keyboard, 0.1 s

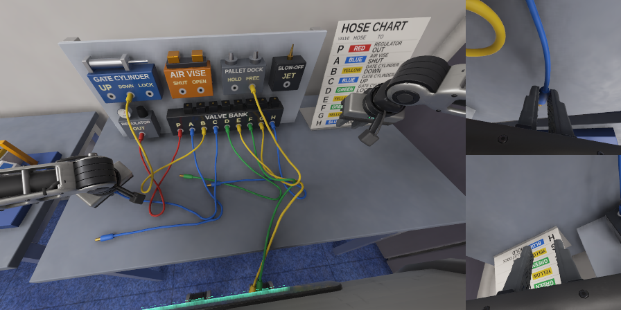R 327 336 377, 11 87 48, -97 0 22, 30. L -355 473 240, -41 86 28, -56 0 -83, 13. Base. Head -7 52. Camera 513, 0 79 62, 100 0 0

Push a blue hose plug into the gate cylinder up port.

L> a3 s19 q1 x13
